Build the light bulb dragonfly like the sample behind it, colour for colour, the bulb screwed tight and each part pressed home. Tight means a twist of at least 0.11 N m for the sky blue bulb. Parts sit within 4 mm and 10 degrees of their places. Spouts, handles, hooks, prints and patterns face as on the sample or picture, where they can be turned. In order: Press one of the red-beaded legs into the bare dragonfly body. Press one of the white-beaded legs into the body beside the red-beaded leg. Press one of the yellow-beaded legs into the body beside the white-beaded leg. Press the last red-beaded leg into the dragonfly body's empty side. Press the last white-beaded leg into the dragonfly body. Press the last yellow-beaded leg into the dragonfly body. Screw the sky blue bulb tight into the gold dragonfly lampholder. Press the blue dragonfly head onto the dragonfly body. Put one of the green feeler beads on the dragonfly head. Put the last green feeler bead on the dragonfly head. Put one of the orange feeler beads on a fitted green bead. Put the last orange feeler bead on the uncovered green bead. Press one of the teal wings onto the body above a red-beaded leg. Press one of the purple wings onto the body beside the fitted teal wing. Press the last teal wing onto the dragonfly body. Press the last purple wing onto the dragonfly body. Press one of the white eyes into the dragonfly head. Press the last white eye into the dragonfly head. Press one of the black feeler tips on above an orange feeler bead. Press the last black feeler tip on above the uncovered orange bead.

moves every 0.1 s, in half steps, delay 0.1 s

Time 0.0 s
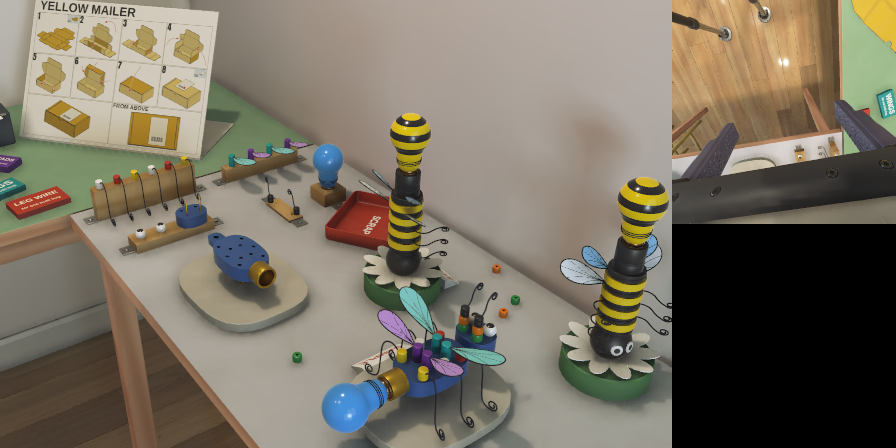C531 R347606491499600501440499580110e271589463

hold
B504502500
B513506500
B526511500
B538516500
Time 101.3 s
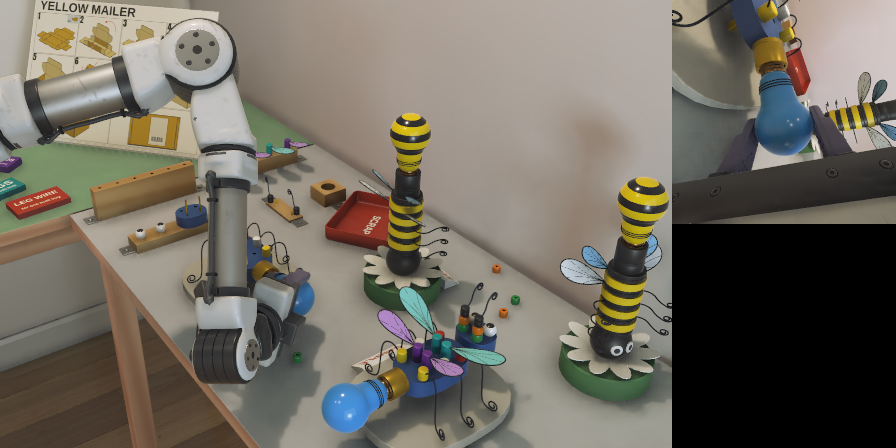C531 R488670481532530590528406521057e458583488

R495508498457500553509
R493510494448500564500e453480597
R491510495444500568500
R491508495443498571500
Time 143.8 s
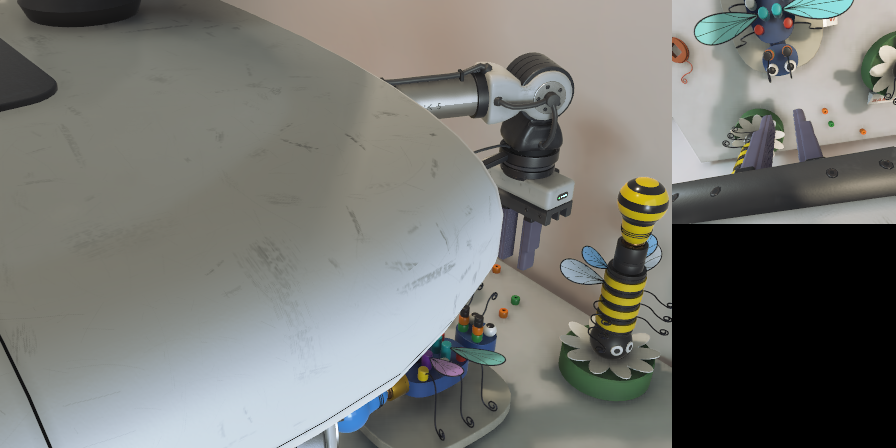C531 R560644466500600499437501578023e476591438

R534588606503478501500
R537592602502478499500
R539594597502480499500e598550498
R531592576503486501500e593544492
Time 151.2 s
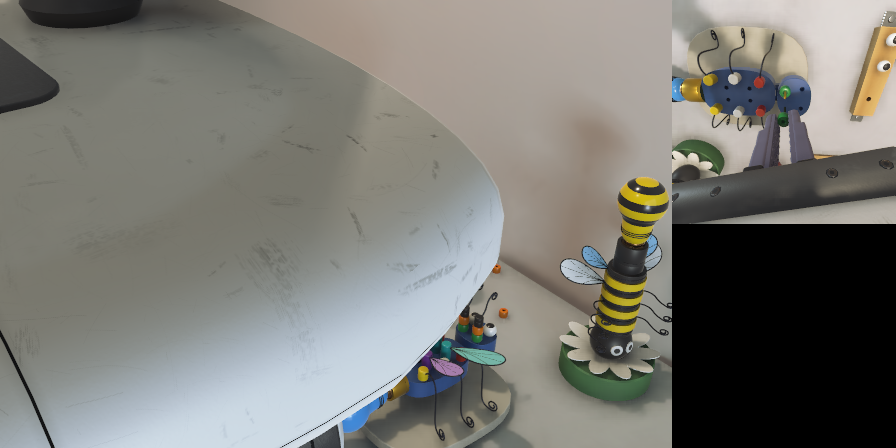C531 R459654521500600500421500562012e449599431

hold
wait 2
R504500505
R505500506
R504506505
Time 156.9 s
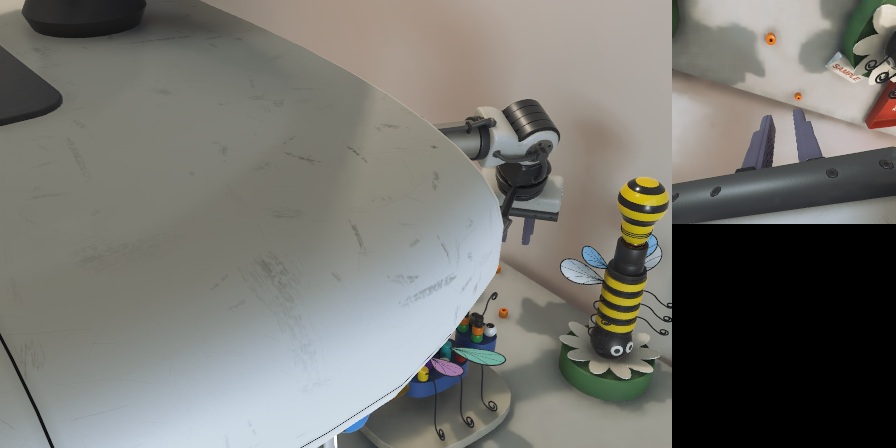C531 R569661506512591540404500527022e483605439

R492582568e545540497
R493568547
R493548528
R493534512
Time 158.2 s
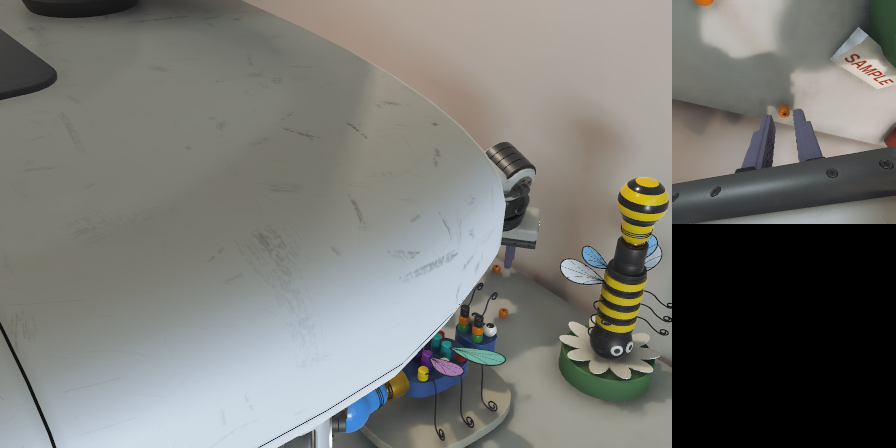C531 R569680519512590541404500528022e492614438

R500510504
R500510504
R503512505
R501512506
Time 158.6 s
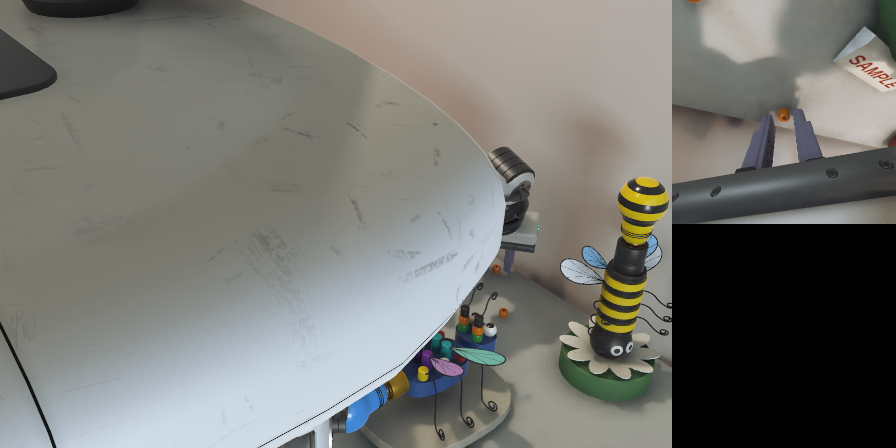C531 R569682520512590541404500528022e493615438

R502512504
R502510504
R502510504
R500500500
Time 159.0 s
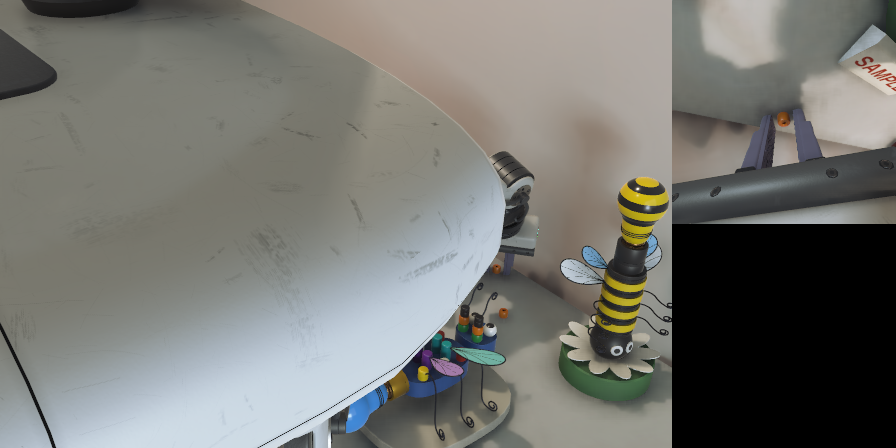C531 R569684521512590541404500528022e495617437

hold
hold
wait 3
R500498500
R500498500500500500478
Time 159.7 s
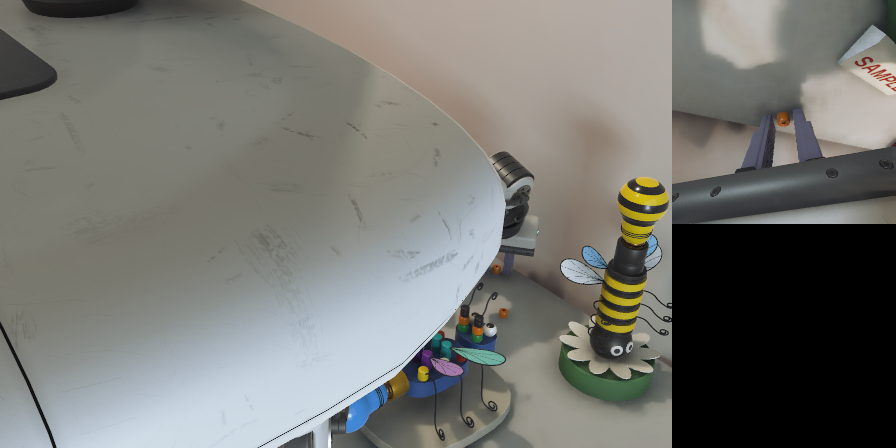C531 R569684521512590541404500528022e494616437

hold
hold
hold
hold
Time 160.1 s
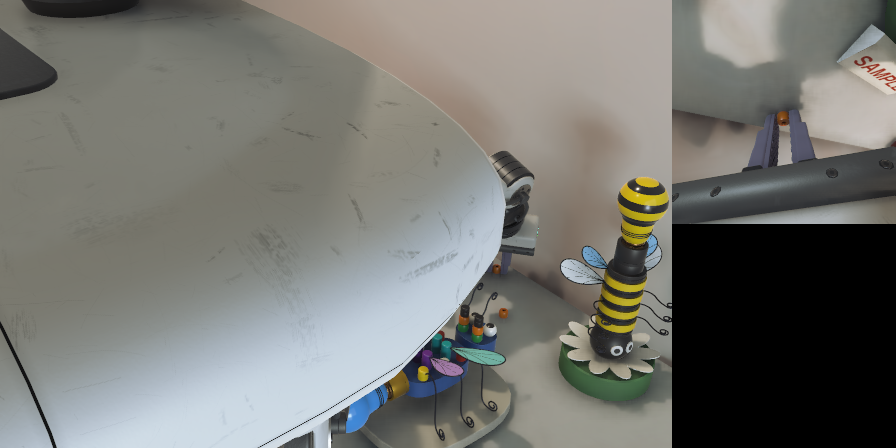C531 R569683521512590541404500528013e494616437

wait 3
R500494500
R499488498
R498470492
R499450483
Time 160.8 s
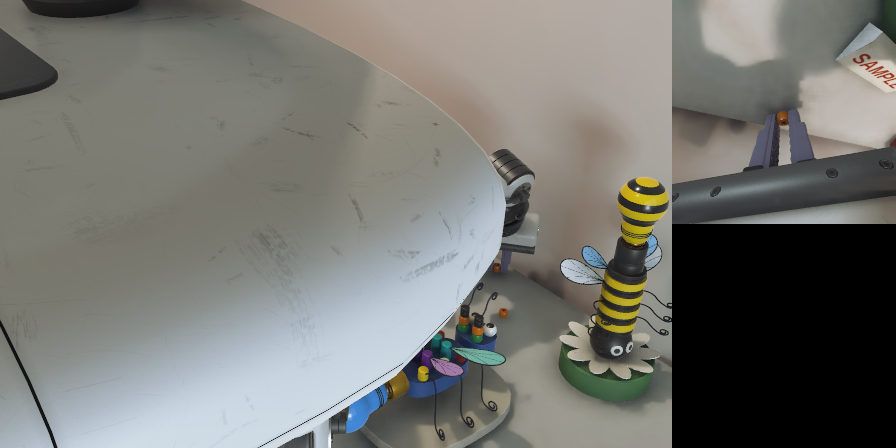C531 R569682520512590541404500528012e493615438

R502424466
R500410447e452450507
R487414424e436444505
R472424407
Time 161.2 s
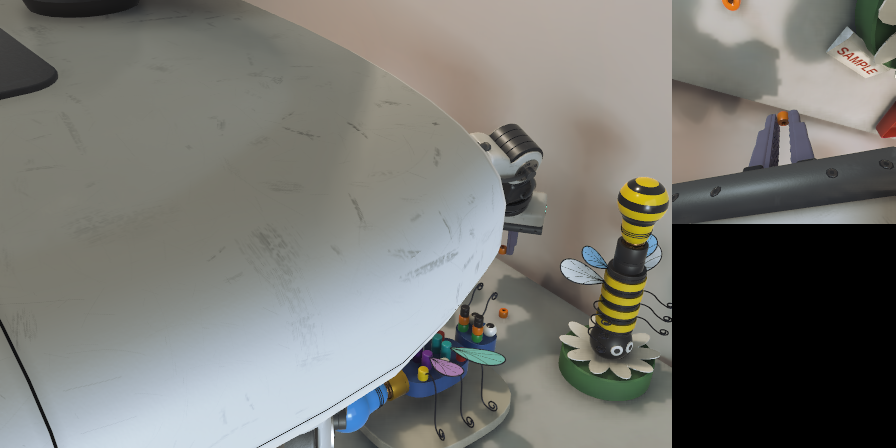C531 R569666512512590541404500528012e483606439

R453436400
R441440402
R428450403e407468480
R420456409e405466472
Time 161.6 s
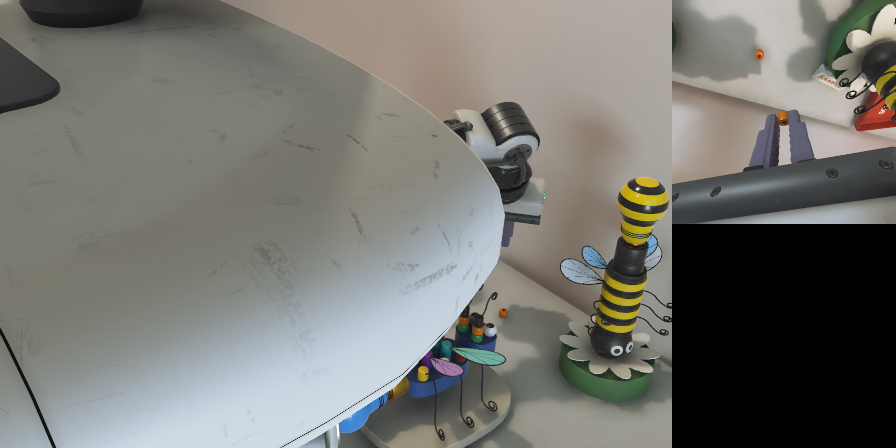C531 R558653492512590542404500528012e463599436

R408466417498498501500e401474462
R396482429e394488452
R385490452
R376500476
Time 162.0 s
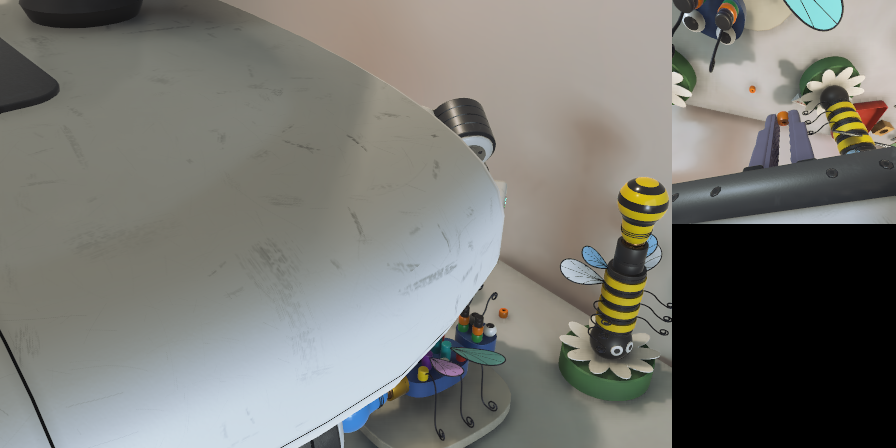C531 R538647476512590541404500527012e440595426

R375508506e402510431
R378508531e419506434
R382504551e439508445
R386502564e455508455
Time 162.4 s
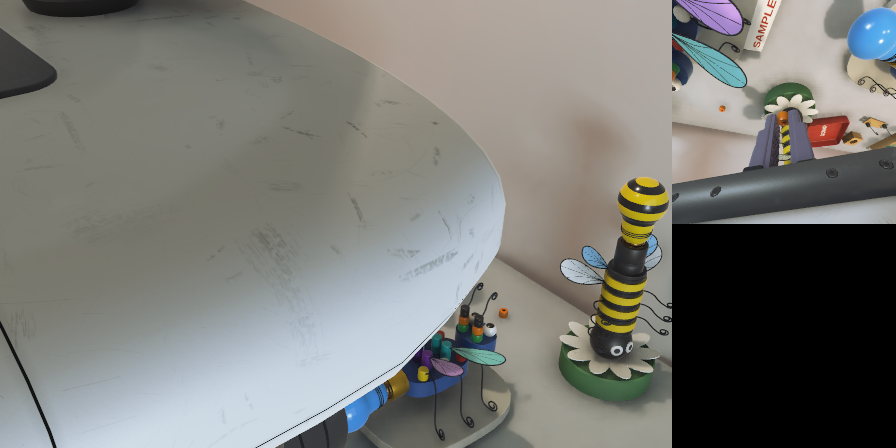C531 R513648479511591541404500527012e423597413

R393498572e465504463
R396496575
R398494579
R398496579
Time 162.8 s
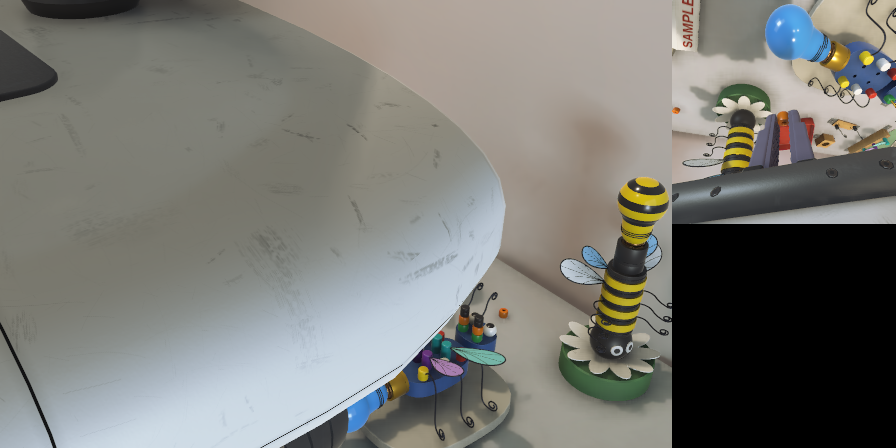C531 R490647494511591540404500527012e417599407

R395494573
R393494568e496498495
R394500561e497498499
R402508555e502502504
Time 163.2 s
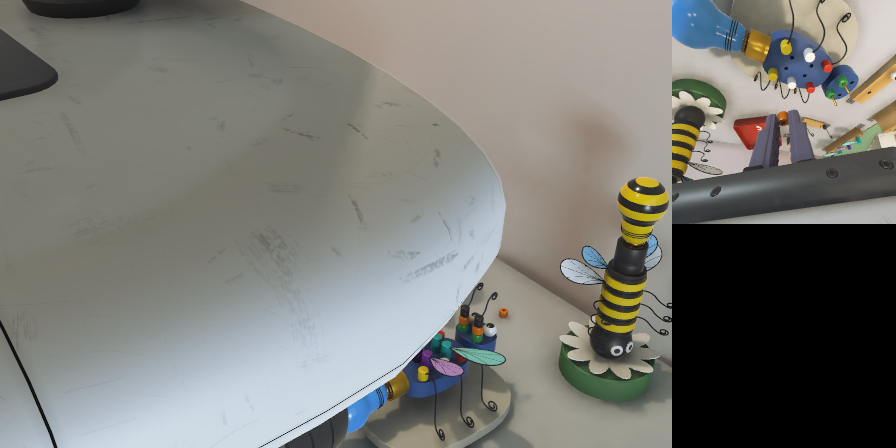C531 R468646510511591540404500527012e417600407

R425524544
R452528534
R478524519
R493514508
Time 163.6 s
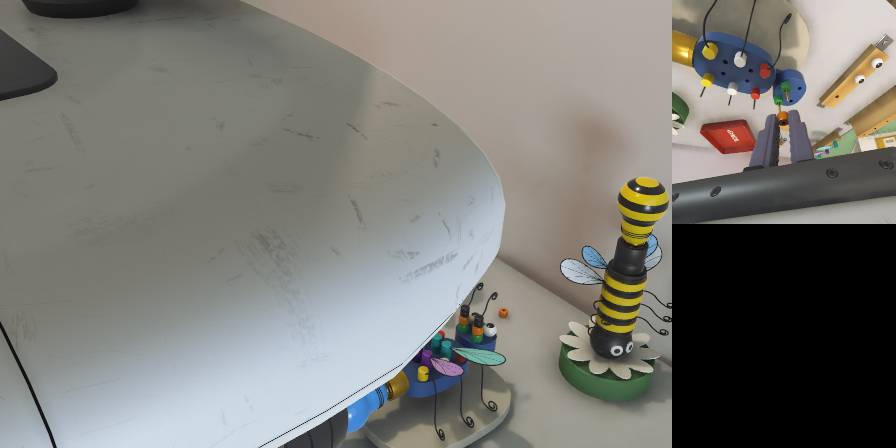C531 R454650518511591540404500527012e419604409

hold
R500502500
hold
hold
R502502499
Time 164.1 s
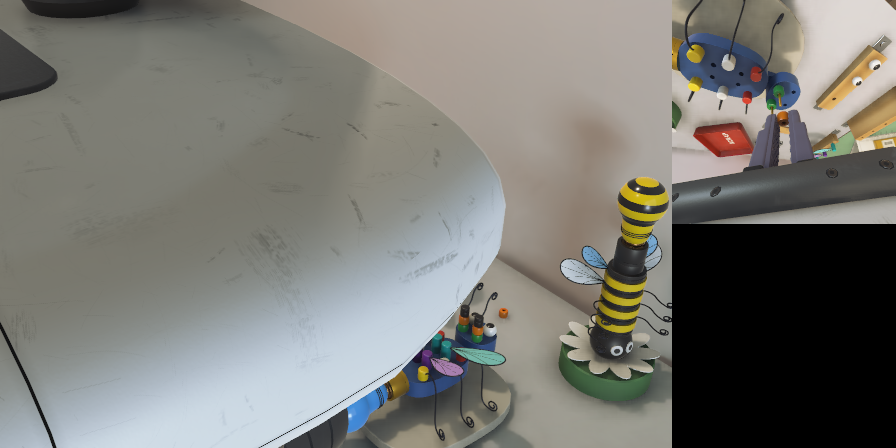C531 R454652519511591540404500527012e419604409

R503508501
R503512501
R503512501
R502510499
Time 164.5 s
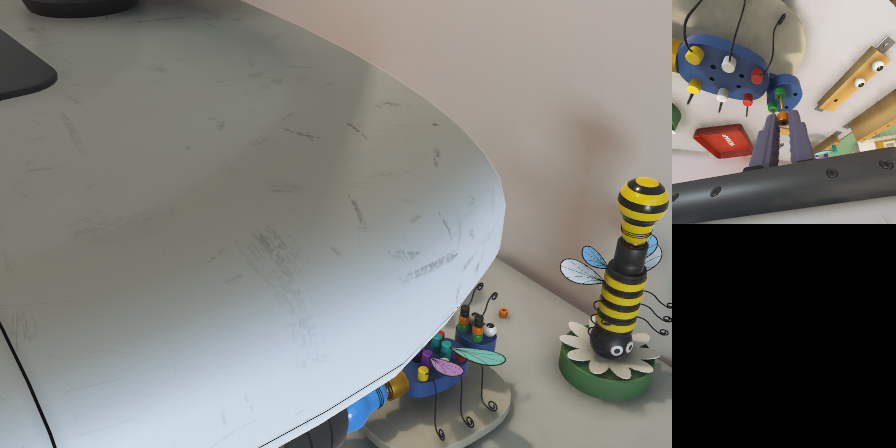C531 R455654519511591540404500527012e419605409

R502510499
R500512500
R500510500
hold
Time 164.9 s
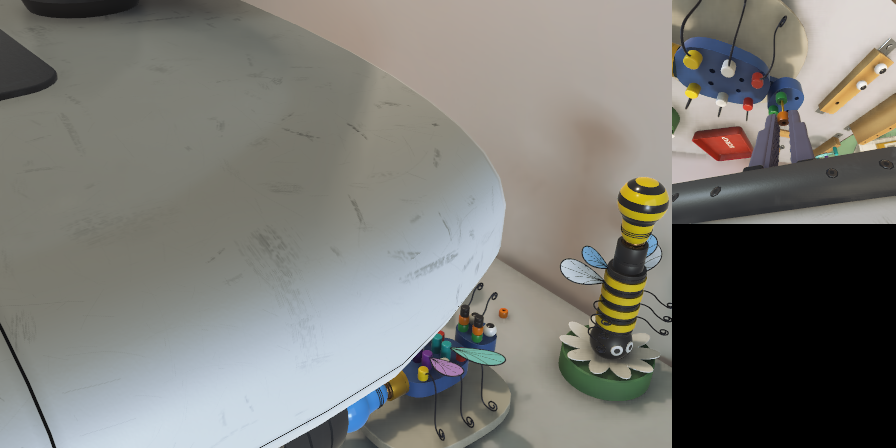C531 R455655519511591540404499527013e419606409

R501504502
hold
hold
R501506502
R501512502
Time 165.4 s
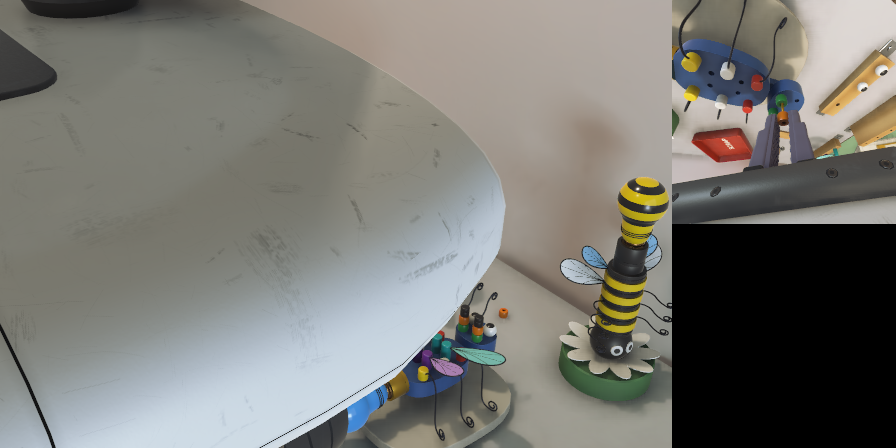C531 R454656519511591540404499527012e419607409

R501518502
R503518501
R503514501
R501510502e500498500
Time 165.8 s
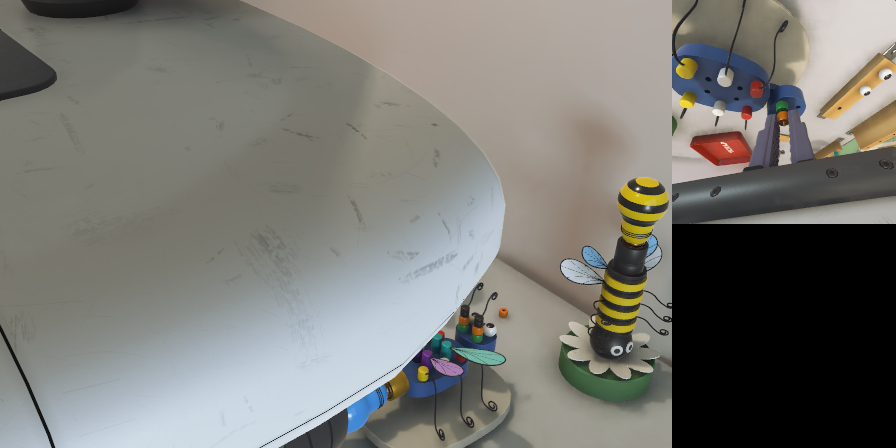C531 R455659519511591540404499527012e419608409

R501506502
hold
hold
R501502502502500499510
R501502502502500499506
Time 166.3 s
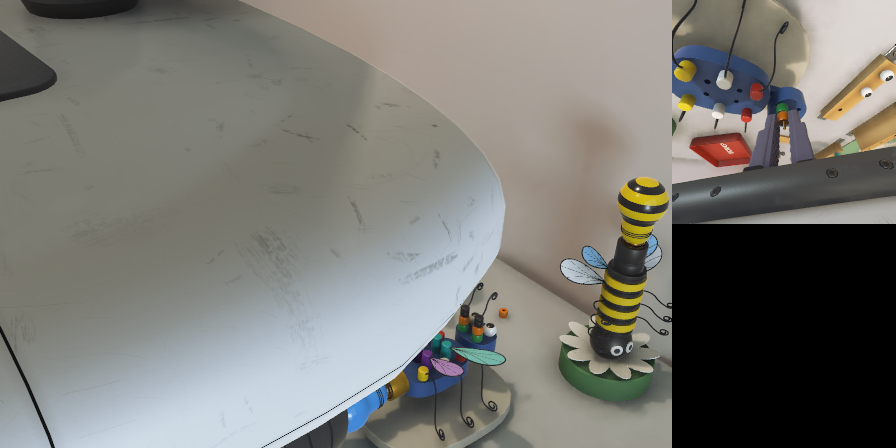C531 R454660519511591541404499527012e419608409

hold
hold
hold
R500502500
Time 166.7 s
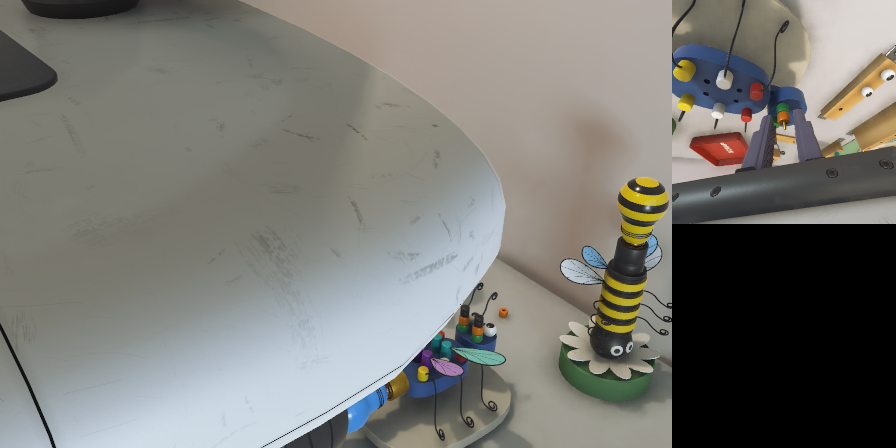C531 R455660519511591541404500527018e419608409

R498494496
R498484492
R498464481500500500504
R500438462498500501500
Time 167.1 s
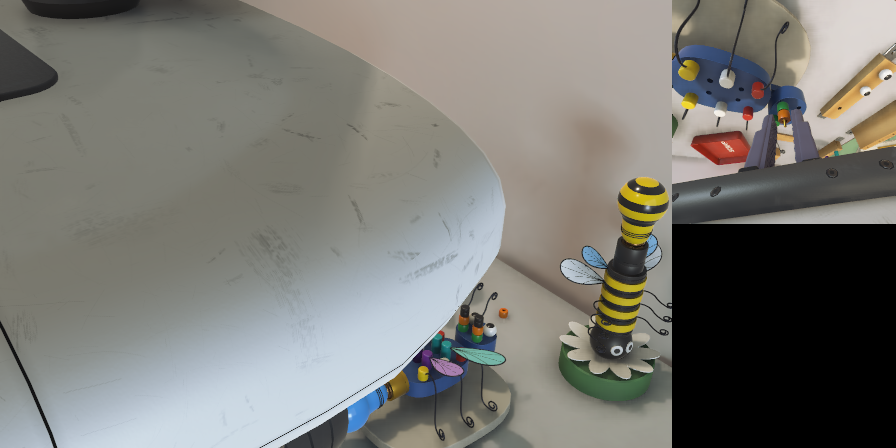C531 R454657517511591541404500527018e417607407

R512420437496502500500e467454462
R535416409494504501500e464448451
R556432392492504502500e471450456
R574458388488504503500e480464467
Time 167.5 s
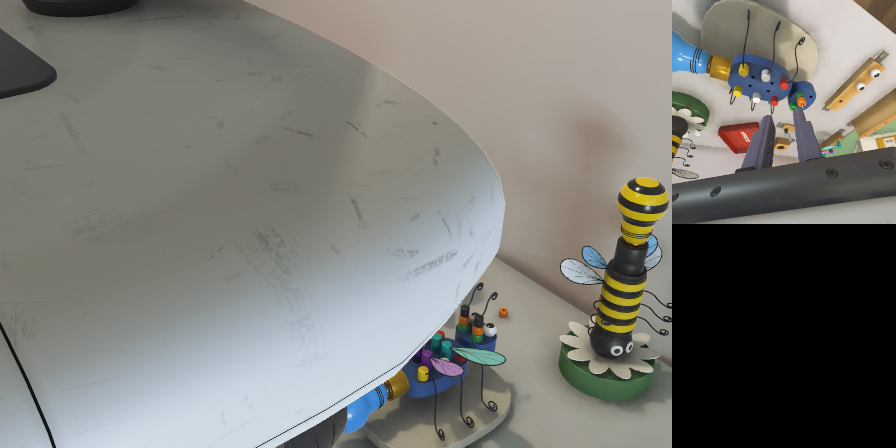C531 R460641500511592538404500528022e411597398

R585480394486506504500e492472484
R590494405488508503500e501476497
R594500414488506503500e510482513
R596500426488506503500e519482526
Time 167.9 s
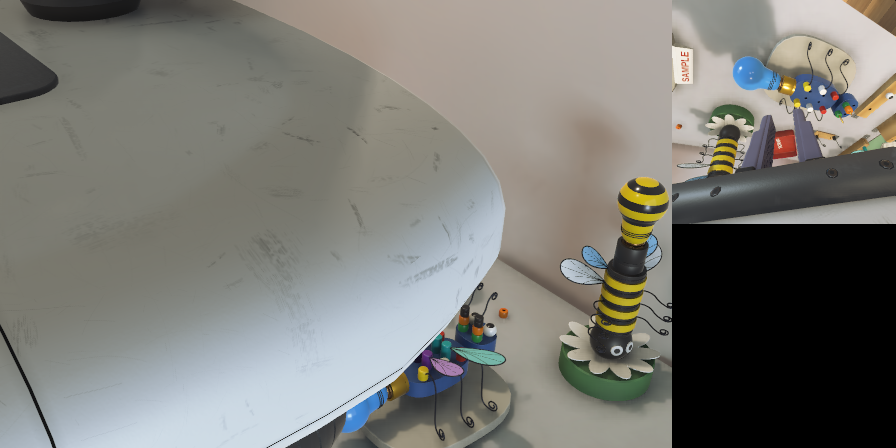C531 R478638480509595530405499532022e410592396

R600502440486506502500e531482543
R601502451486506502500e540482552
R603502465488506503500e554480563
R605502480488508503500
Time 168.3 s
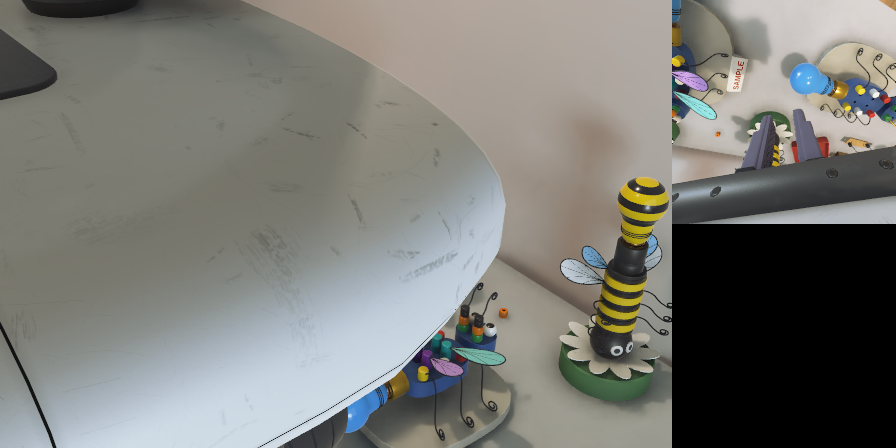C531 R499639469508597521407500536022e418588407

R610502495488508503500
R612502507489506505500
R614504522489506505500e602490576
R616508532489506505500e613496573
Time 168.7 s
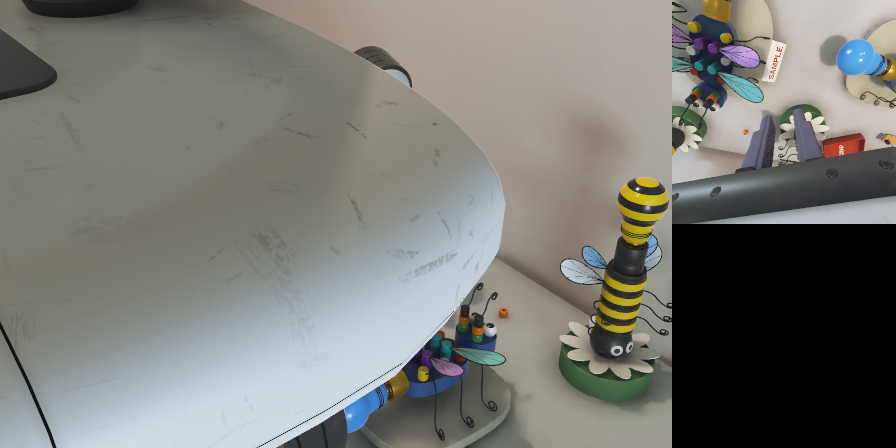C531 R522639470505599513409499540022e437586423

R620524543488506503500e622510567
R622552553489506505500e632526560
R621576560491506504500e642546553
R619588566491506504500e648552539
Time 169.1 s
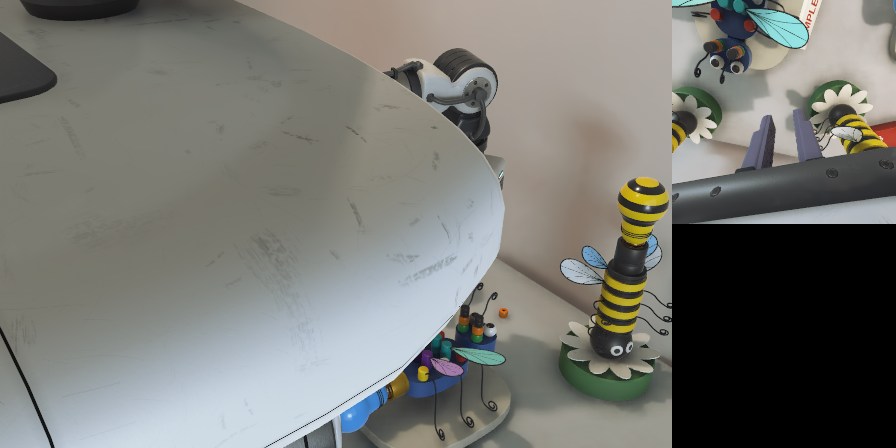C531 R548648480502600505410500544022e465591436

R601594561493504503500e640558525
R577596548495504503500e612556509
R548594531e573550501
R521590517e537548498
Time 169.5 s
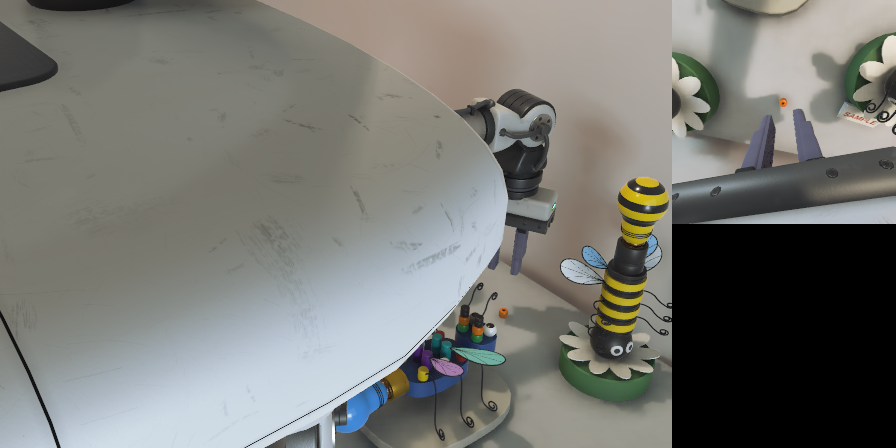C531 R565667489499600499412500547022e490602439

R506572508e515538500
R499550503
R498526501
R498508501
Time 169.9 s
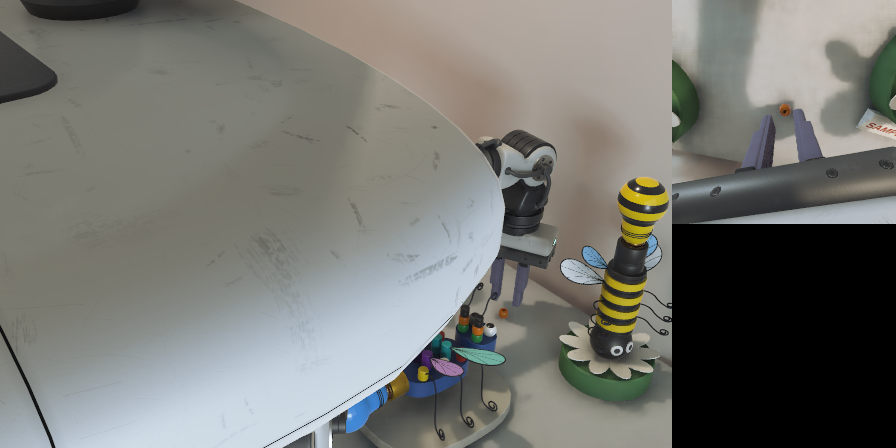C531 R566678490500600500412500547022e492608439

hold
hold
hold
R500506500
R499514498
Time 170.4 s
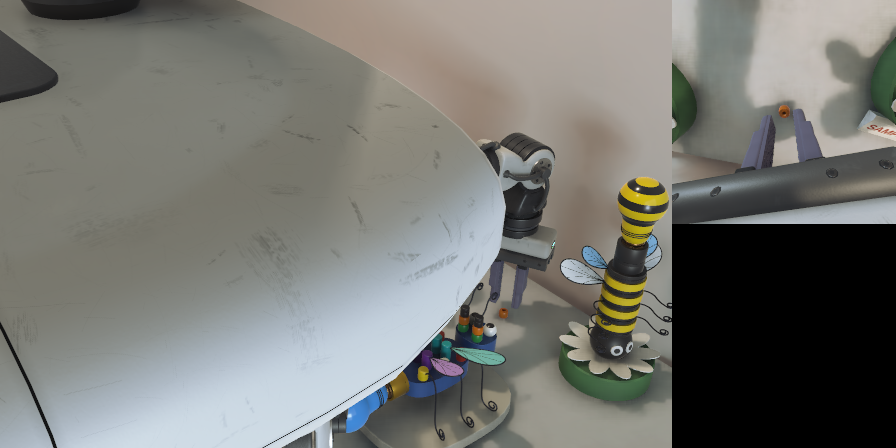C531 R566679490500600500412500547022e492608439

R499522498
R498522501
R500518500
R500514500
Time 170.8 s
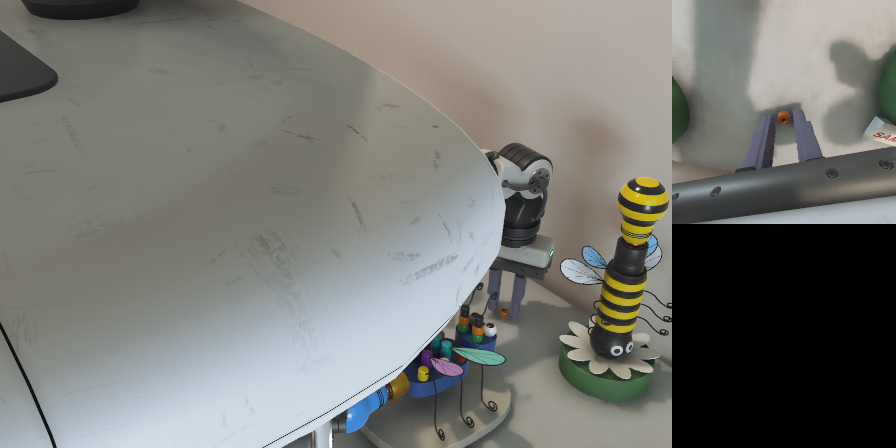C531 R566683490500600500412500547022e492611438

hold
hold
R500500500
R500500500498500501478
hold
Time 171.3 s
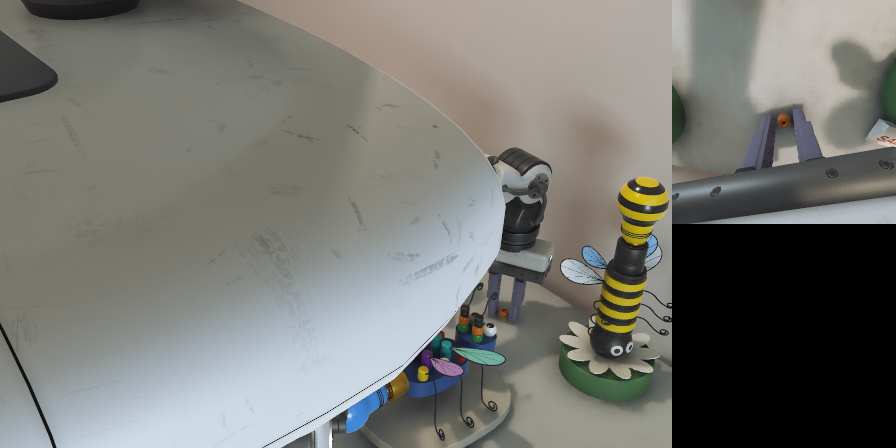C531 R566684490500600500412500547022e492611438

R500500500500500500500
hold
hold
hold
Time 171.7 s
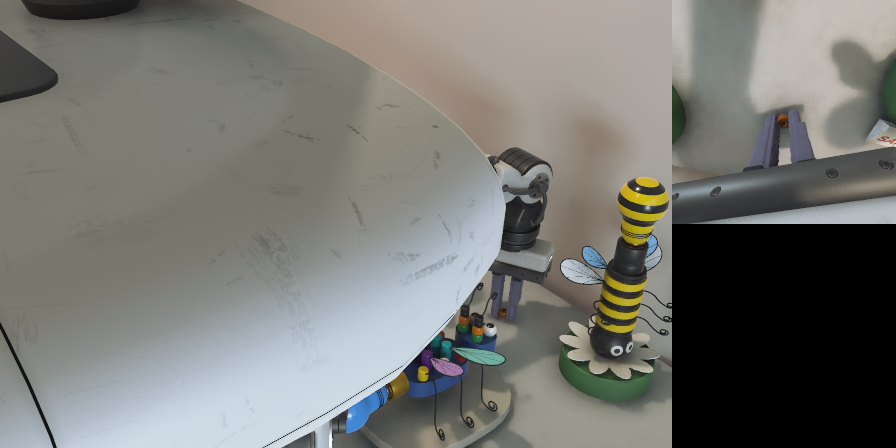C531 R566684490500600500412500547012e492611438

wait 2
R500490500
R500474500
R499444498e490468502
R495420494e485454505
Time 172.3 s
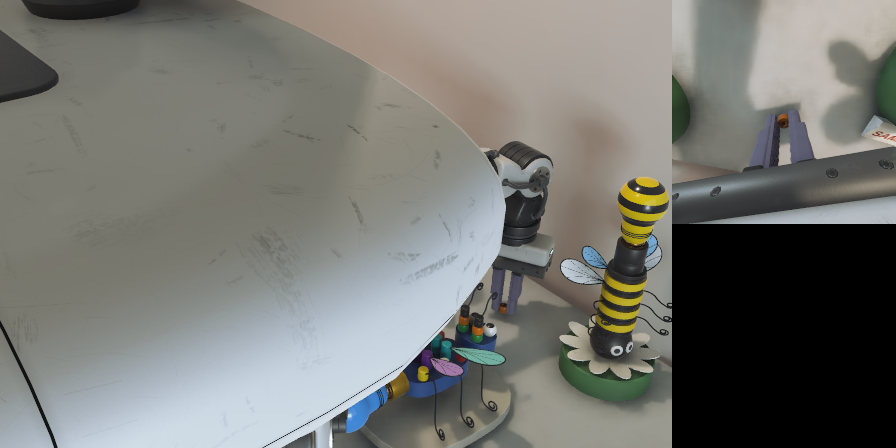C531 R566679490500600500412500547012e491608439

R476406478e453446502
R455406459
R430402440
R412404424498502501500e381442481
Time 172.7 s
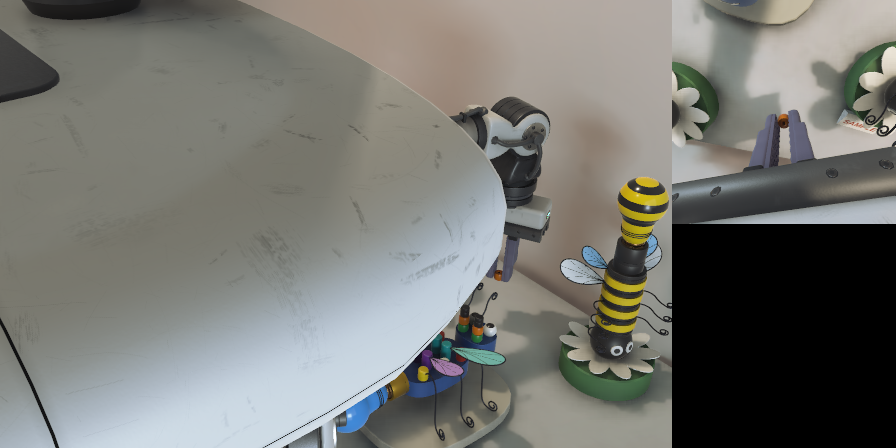C531 R557659482500600501412500547012e477597439

R401414420e376448472
R399428426498502501500e384458464
R400456437e390476459
R398482448e399488454
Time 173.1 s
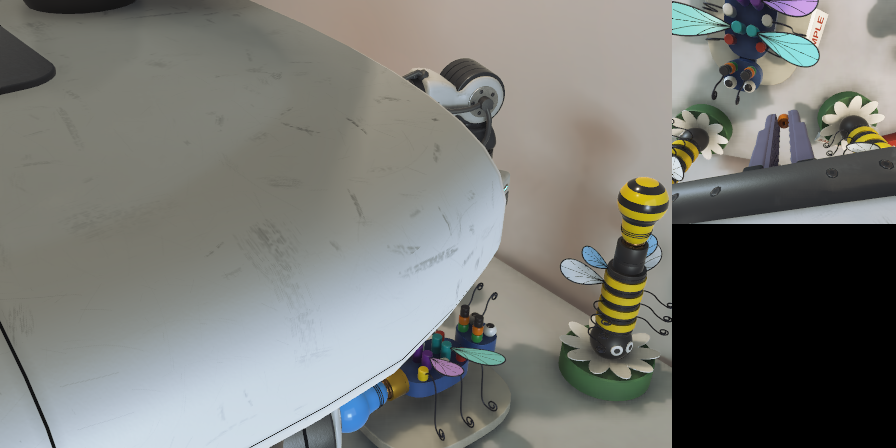C531 R536644467500600501412499548012e452588432

R400496465497502499500e406494451
R400500480
R401500500
R401502515
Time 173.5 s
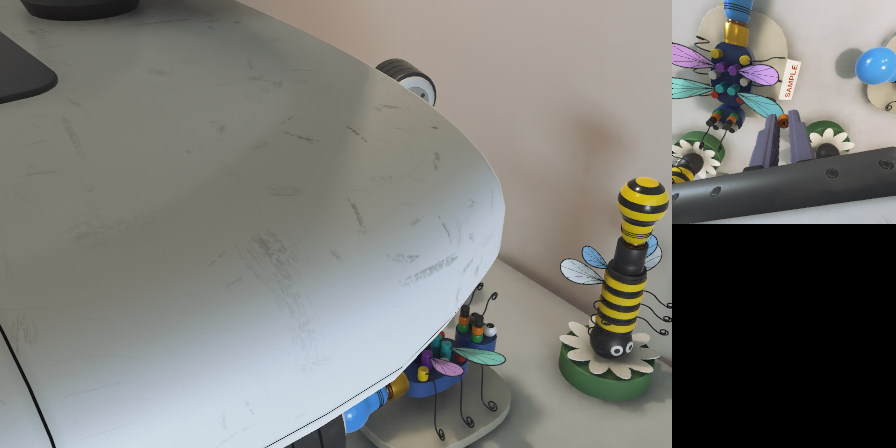C531 R515644463500600500413500549012e434588421

R402502535500502500500e448506460
R401500553e460500466
R401500573e478504482
R404502587e489508492
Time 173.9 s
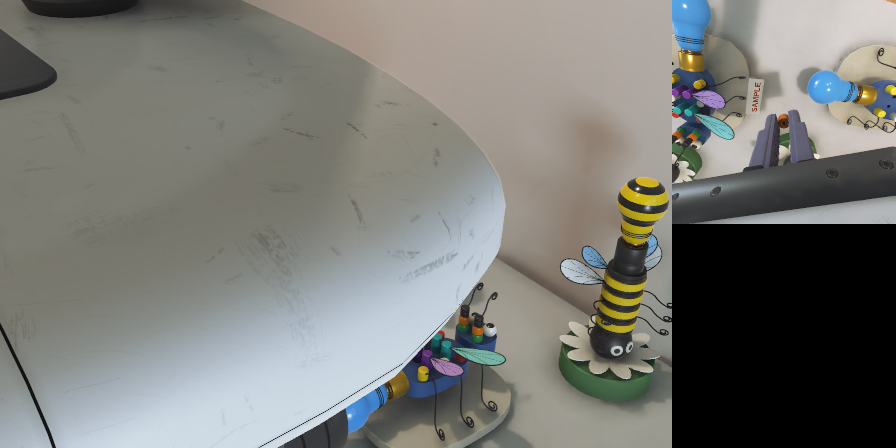C531 R495644474500600499413501549012e425590415

R405502604e509508509
R404502616503502501500e524504524
R404502626e542504538
R409504631e561506551
